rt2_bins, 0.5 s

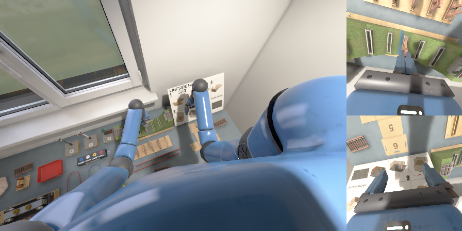R 460 -309 193, 0 0 -100, 0 100 0, 94. L 525 21 104, 0 0 -100, -3 100 0, 5. Base. Camera 91 -24 919, 45 -18 -87, -36 -93 0

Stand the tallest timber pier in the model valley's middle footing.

0 128 128 128 128 128 128 0 128 128 128 128 128 127 200 128 128 128
